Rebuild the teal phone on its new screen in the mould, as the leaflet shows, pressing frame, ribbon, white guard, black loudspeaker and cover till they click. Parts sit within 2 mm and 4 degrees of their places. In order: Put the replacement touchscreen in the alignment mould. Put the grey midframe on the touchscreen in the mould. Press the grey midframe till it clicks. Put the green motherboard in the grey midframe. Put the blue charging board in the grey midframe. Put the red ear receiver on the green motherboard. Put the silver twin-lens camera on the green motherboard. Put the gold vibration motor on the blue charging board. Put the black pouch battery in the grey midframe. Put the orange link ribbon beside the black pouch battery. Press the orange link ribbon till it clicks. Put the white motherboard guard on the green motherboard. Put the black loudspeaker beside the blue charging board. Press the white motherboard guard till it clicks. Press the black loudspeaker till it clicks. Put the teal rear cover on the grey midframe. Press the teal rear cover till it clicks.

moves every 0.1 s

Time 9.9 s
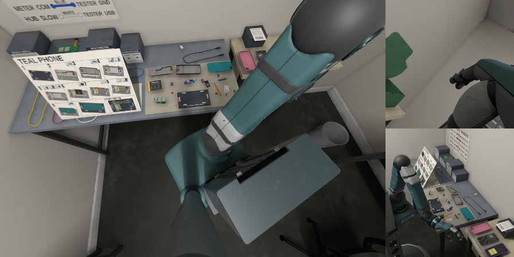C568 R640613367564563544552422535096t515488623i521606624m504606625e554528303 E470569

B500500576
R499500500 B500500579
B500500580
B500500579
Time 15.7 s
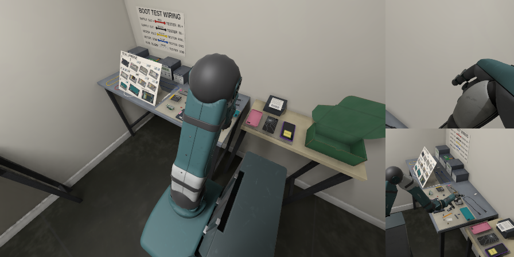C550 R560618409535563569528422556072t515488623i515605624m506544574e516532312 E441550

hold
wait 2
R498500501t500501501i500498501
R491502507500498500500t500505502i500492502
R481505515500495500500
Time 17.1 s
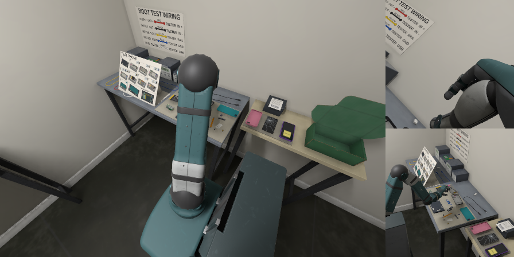C550 R517627432510565575508424565018t516523627i517568626m506544571e509539328 E441550

R447509516500489500500t500481498i499522499m500500502
R453509512500491501500t500476497i499525498m500500502
R469510507499494501500t500490498m500500502
R484511503
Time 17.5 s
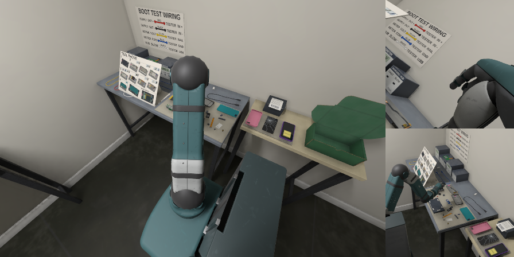C550 R502631436501566575501425566057t515497625i515596625m506544574e504542333 E441550

R493507501500499500500m500500501
hold
hold
hold
R499504513495500504500
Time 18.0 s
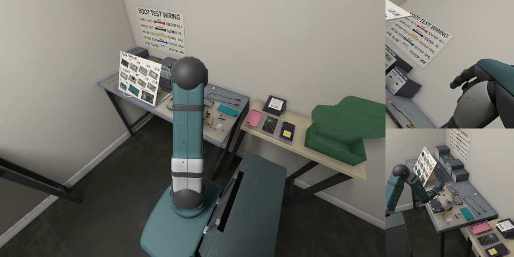C550 R500632437501566575501425566059t515496624i515597625m506544574e503543335 E441550

R498509527490501509500
R498515541485502515500
R497518551481504519500
R496520557478506520500
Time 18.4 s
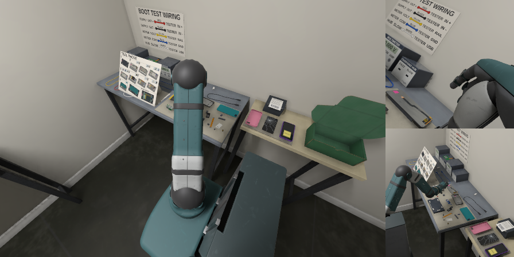C550 R498639452489579560516441579059t515496624i515597625m506544574e503548341 E441550

R495521559477507519500
R495521559477509518500
R495521557478510517500
R496518549482510514500
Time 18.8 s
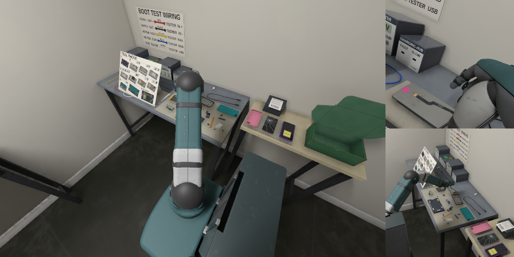C550 R494648476471590533538478590059t515496624i515597625m506544574e502564356 E441550

R496516541485509512500
R497515531488508509500
R499518517
R501516506499502501500
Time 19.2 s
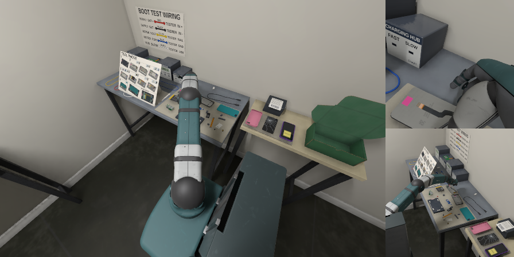C550 R492656489463591520548500588059t515496624i515597625m506544574e502586366 E441550

R501508501
R500502500500500500500
R500500500
hold
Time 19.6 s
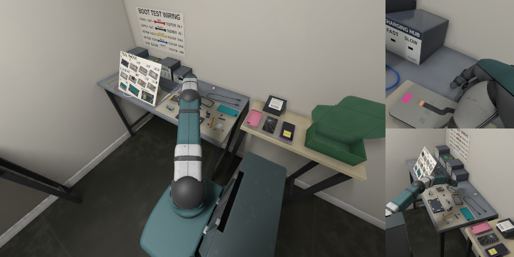C550 R492658489463591520548500587059t515496624i515597625m506544574e502588367 E441550

R500502499
R499509499
R499514499500499499500
R499514499
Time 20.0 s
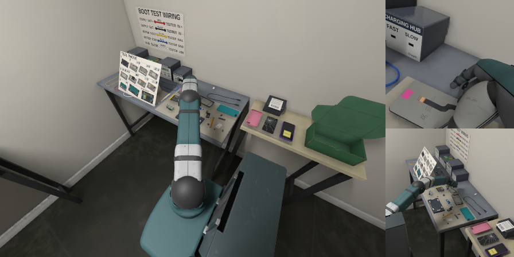C550 R492661489463591520548500588059t515496624i515597625m506544574e502589367 E441550

R499509499
R500504499
R500501500
hold
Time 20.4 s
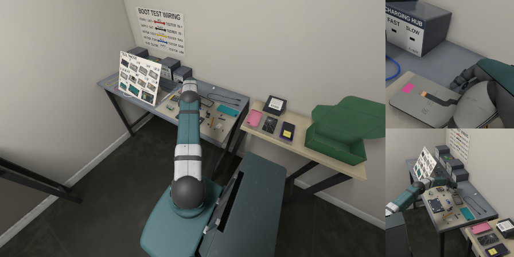C550 R492664489463591520548500588059t515496624i515597625m506544574e502590367 E441550

hold
Rt500505500i500494500
hold
Ri500494500
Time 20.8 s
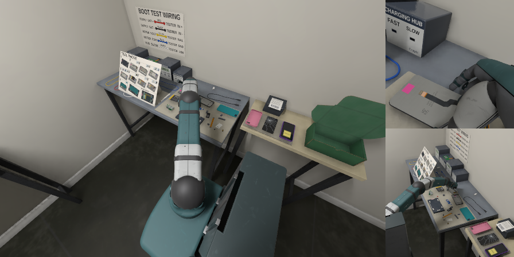C550 R492664489463591520548500588052t516500625i515592625m506544574e502590367 E441550

Rt499504500i499494500
Rt499505500i499494500
Ri500494500
Rt500505500i501494500
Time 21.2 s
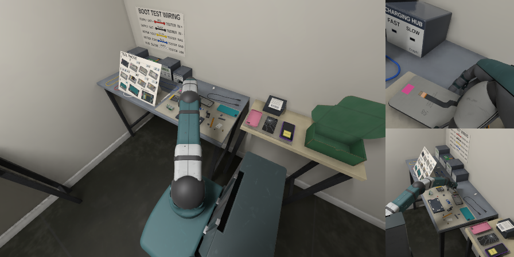C550 R492664489463591520548500588046t515503624i515586625m506544574e502590367 E441550

Rt500501500i501498500
Rt500506500i500495500m500500498
Rt500507500i500494500m500500497
Rt500508500i500493500m500500497
Rt500508500i501493500m500500497
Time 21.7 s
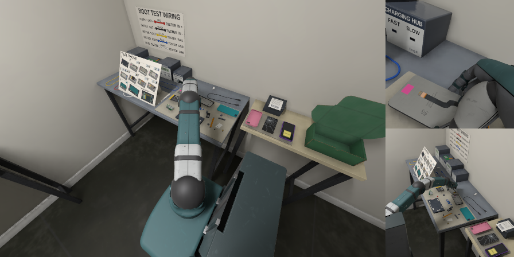C550 R492664489463591520548500588045t516504624i515585625m506544571e502590367 E441550

Rm500500497
Rm500500497
Ri500493500m500500497
hold
Rm500500497
R501500500
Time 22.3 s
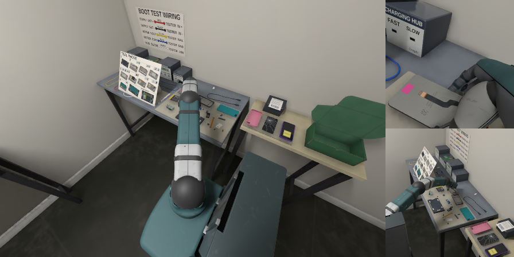C550 R492664489463591520548500588045t516504624i515584625m506544566e502590367 E441550

hold
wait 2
R500494500
R500487500
R501474499
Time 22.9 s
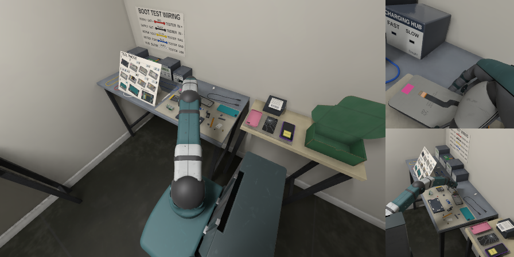C550 R492661489463591520548500588045t515505624i515584625m506544565e502588367 E441550

R501467494
R503474475
R505487454500501500500
R506495443
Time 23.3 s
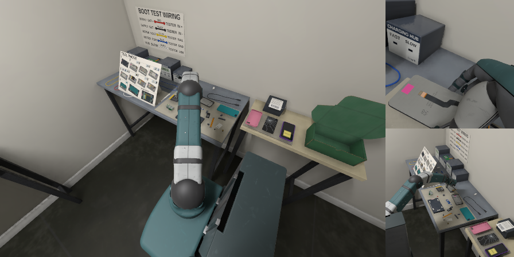C550 R494651479463591521548499588045t515505624i515584625m506544565e502571359 E441550

R506499441499501500500
R506501441499501500500
R506501441499501500500
R506500441499501500500
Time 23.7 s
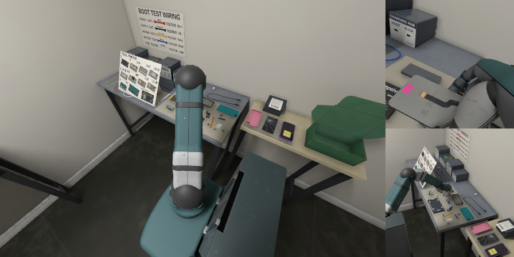C550 R497651453464591522550499587045t515505624i515584625m506544565e504552345 E441550

R505501441499501500500
R504501441499501500500
R504502442499501500500
R503507449
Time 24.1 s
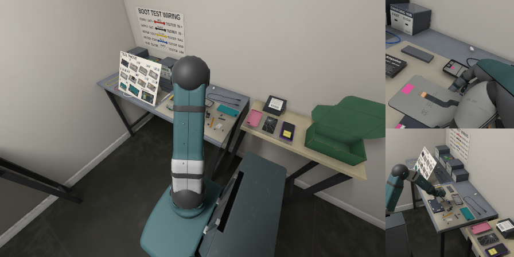C550 R499651428464591523552499586045t515505624i515584625m506544565e504540331 E441550

R502514460499501500500
R501518478
R500518493
R500511499
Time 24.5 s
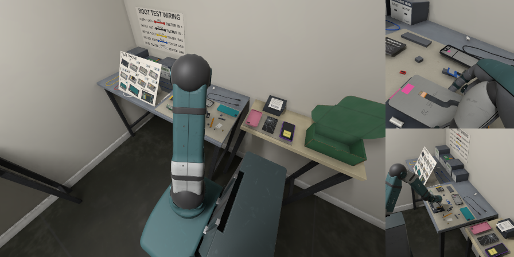C550 R500658417465591523552499585045t515505624i515584625m506544565e505539329 E441550

R500504500499500500500
hold
hold
R499502501499499500500
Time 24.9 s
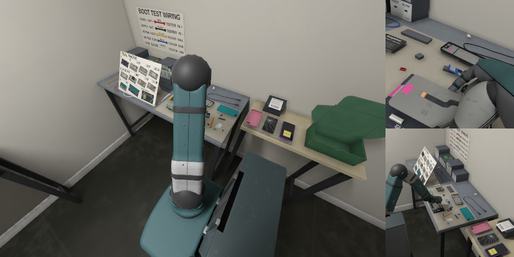C550 R500659417464591522552500585045t515505624i515584625m506544565e505540330 E441550

R499504501498499500500
R499505501
R500505500499500500500
hold
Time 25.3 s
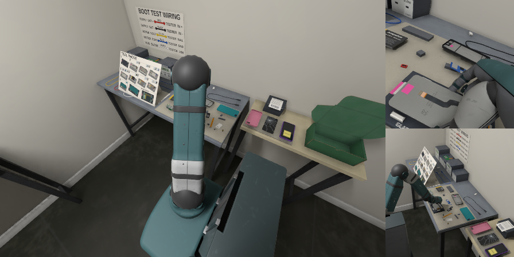C550 R500661418465591520552501586045t515505624i515584625m506544565e505541332 E441550

Rt501507501m500501499
R500501500
hold
Rt501506500i500495500
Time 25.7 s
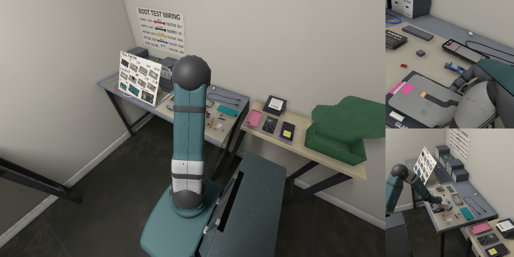C550 R500661418465591520552501586045t516504625i515584625m506545564e505541332 E441550

Rt500502500i500498500
Rt500499500i500501500
Rt500497500i500503500
Rt500495500i500506500
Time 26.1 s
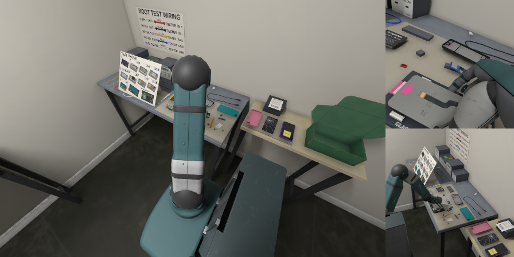C550 R500661418465591520552501586048t516502625i516585625m506545564e505541332 E441550

Rt500495500i500510500m500499505
Rt499498500i499510500m500500506
Rt499502500i499508500m500500506
Ri500501500m500500505
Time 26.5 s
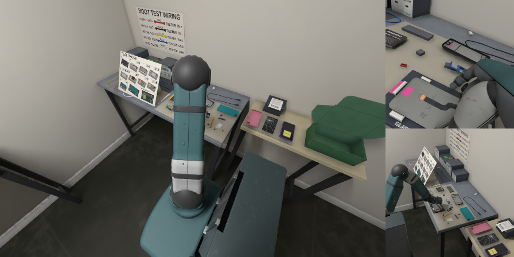C550 R500661417465591520552501586057t515499625i515596625m506544570e505541332 E441550

Ri500498500m500499504
Ri500499500
Rt500505501i500497501m500499500
Rt500507501i500495501m500500497
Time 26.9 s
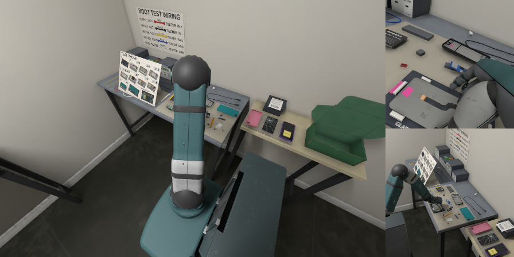C550 R500661417465591520552502586052t515501625i515594626m506543573e505541332 E441550

R500499500t500509501i500492501
R500492500t501515500i501486501m500500497
R500484500t501521499i501479500m500500497
R500478500t500491499i500506499m500500504
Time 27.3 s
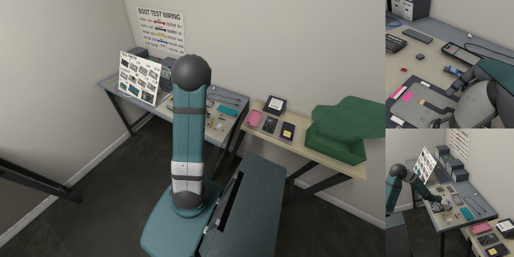C550 R500656417465591520552502586026t516519625i516576627m506543569e504539329 E441550

R500478500
R500487500
hold
hold
hold
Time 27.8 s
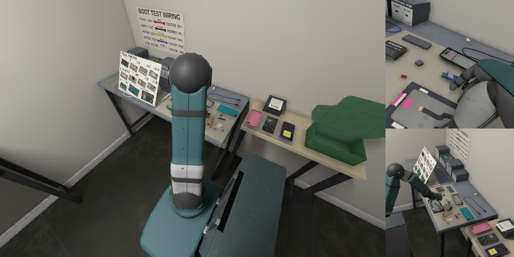C550 R500652417465591520552502586053t515500625i515593626m506543574e504537325 E441550

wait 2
R500500501
R501500502t500497500i500504500
R505500510
R510501521500501500500
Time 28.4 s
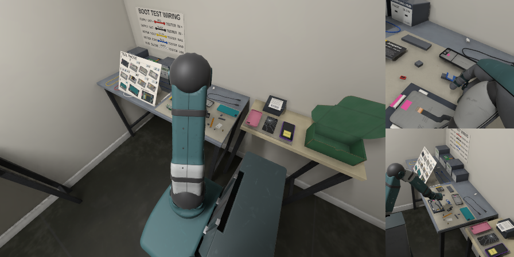C550 R501652419465592520552501585057t515498624i515596626m506543574e505537326 E441550

R516502535500502499500
R522501544500503499500
R526501548501503499500
R529501548501504499500
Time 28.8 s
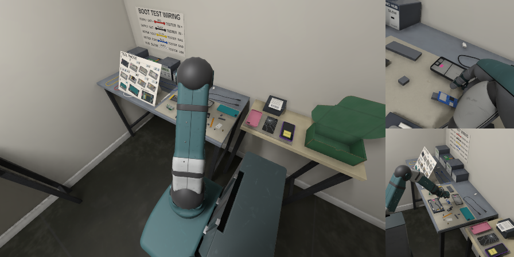C550 R509652437466592521555501584058t515497624i515597626m506543574e507544337 E441550

R531502548501504499500
R532502546501504499500
R532502543500503499500
R529503537500503499500
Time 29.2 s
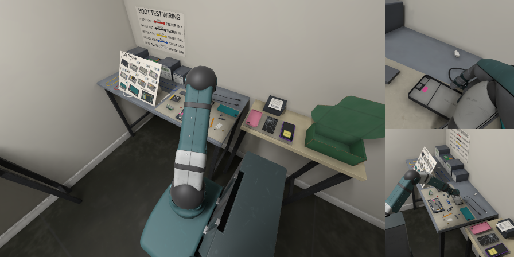C550 R521653457468592522559501581058t515497624i515597626m506543574e512556348 E441550

R519508522
R509512508
R503508501
hold
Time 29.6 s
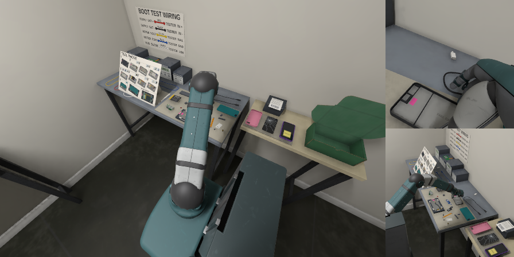C550 R526657463469592523560500580058t515497624i515597626m506543574e515562353 E441550

hold
hold
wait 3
R499500499
hold
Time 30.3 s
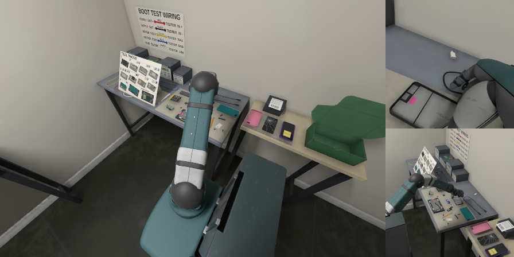C550 R526657463469592523560500580058t515497624i515597626m506543574e515562353 E441550

hold
hold
R500507500501500500500
R500513500
R500515500
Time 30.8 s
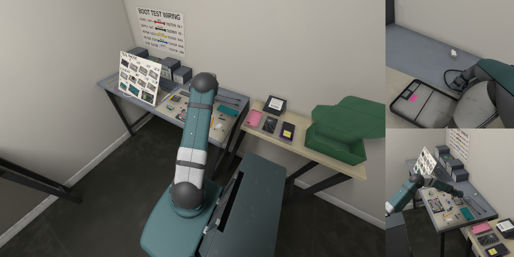C550 R526660463469592524560500580058t515497624i515597626m506543574e515563354 E441550

R500511501
R500506500
hold
hold
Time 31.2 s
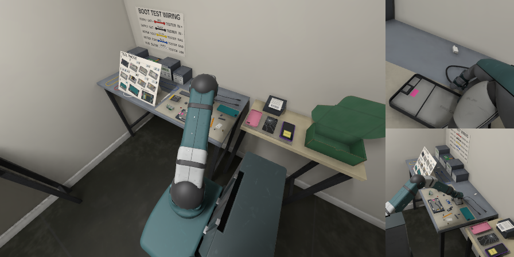C550 R526663463469592524560500580058t515497624i515597626m506543574e515565355 E441550

hold
Rt500505500i500497500
hold
Ri500497500
Rt500504500i500497500
Rt500504500i500497500
Rt500504500i500497500
Rt500504500i500497500
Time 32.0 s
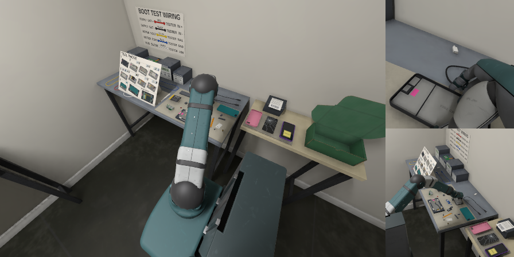C550 R526663463469592524560500580047t515505625i515591626m506543574e515565355 E441550

Rt500504500i500497500
Rt500504500i500497500
Rt500501500i500499500
Rt500505500i500496500m500500498
Rt500509500i500491500m500500497
Rt500510500m500500497
Rt501511500i501490500m500500497
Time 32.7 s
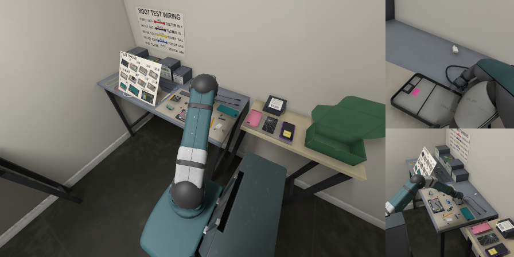C550 R526663463469592524560500580043t515508625i515588626m506543571e515565355 E441550

Ri501490500m500500497
Rm500500497
Rm500500497
R500496500
R500490500m500500497
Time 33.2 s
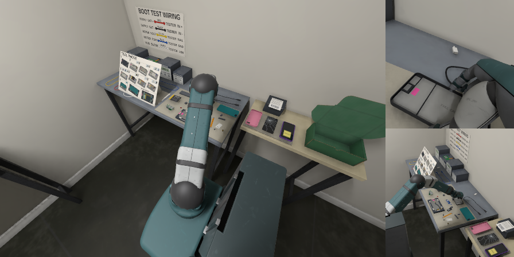C550 R526662463469592524560500580043t515508625i516588626m506544567e515564355 E441550

R499480498
R496468494m500500497
R487469483500499501500
R474484465500498501500
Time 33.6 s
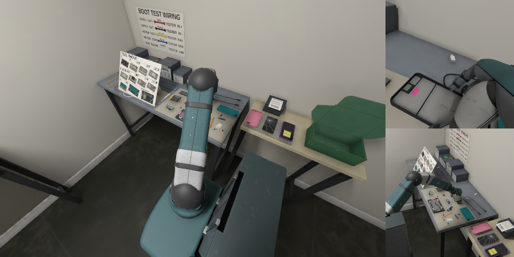C550 R522651457469592524560500580043t515508625i516588626m506544564e513557349 E441550

R467496453500497501500m500501499
R465500449500496501500
R466501447499496501500
R468501446499496501500
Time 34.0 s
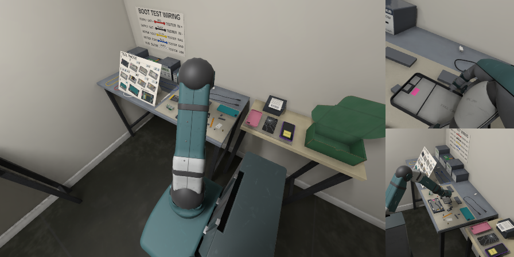C550 R509651435466591523556500583043t515508625i516588626m506545563e508544336 E441550

R471504448499497501500
R475509453499497501500
R482515466499498501500
R490519484
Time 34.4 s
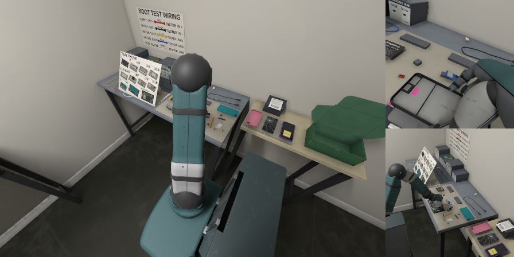C550 R501655418464591521553501585043t515508625i516588626m506545563e505538327 E441550

R496516496
R498508500
R499502500
hold
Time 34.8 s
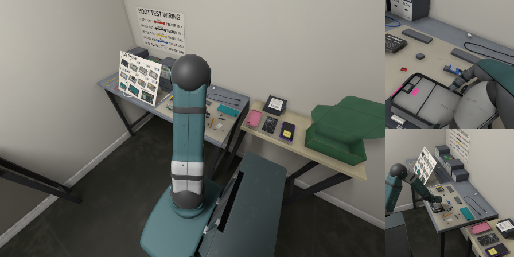C550 R500658417464591521552501585043t515508625i516588626m506545563e504540330 E441550

hold
R499502500499500500500
R498504499
R498506499
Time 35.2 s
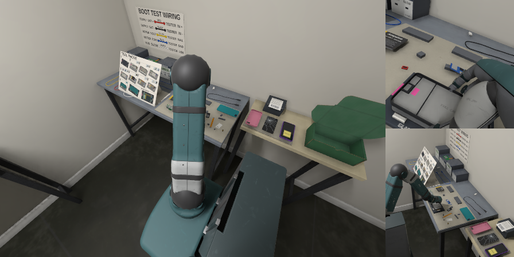C550 R499659417464591520552502585043t515508625i516588626m506545563e504540330 E441550

R499506500
R500503500
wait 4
R500500499
hold
hold
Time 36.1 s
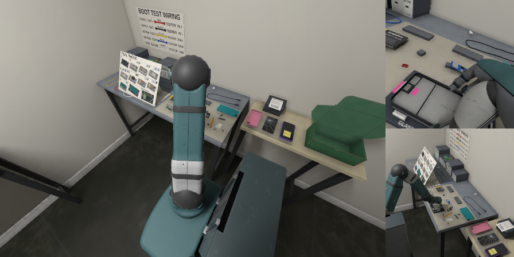C550 R499661417464591520552502585043t515508625i516588626m506545563e504541331 E441550

hold
Rt500505500i500495500
Rt500501500i500500501
Rt500498500i500502500
Rt500496500i500504500
Rt500495500
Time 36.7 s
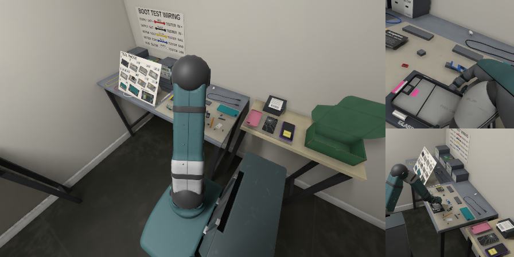C550 R499661417464591520552502585048t515505625i515592626m506545563e504541331 E441550

hold
Rt500497500m500499503
Rt500498500m500500506
Rm500500506
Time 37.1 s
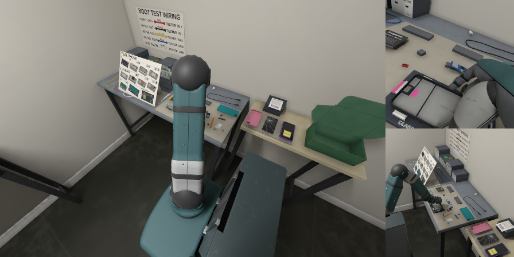C550 R499661417464591520552502585052t515502625i515593626m506544567e504541331 E441550

Rt500499500m500500506
Rm500499505
hold
Rm500500502
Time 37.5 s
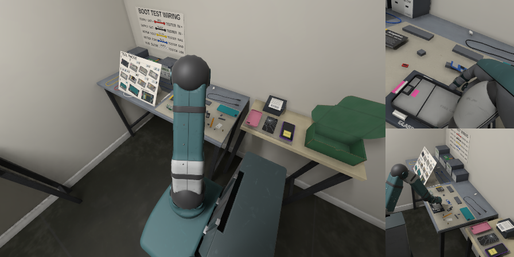C550 R499661417464591520552502585052t515501625i515593626m506543573e504541331 E441550

R500496500m500500501
R500488500
R500480500m500500501
R500477500
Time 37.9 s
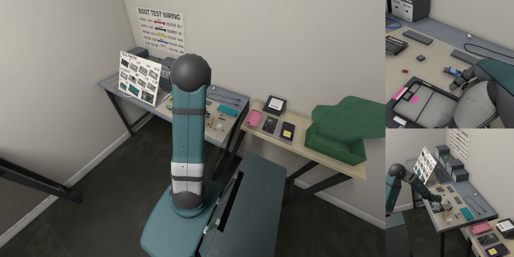C550 R499655417464591520552502585052t515501625i515593626m506543574e504538328 E441550

R500482500
R500491500
hold
hold
Ri500501500
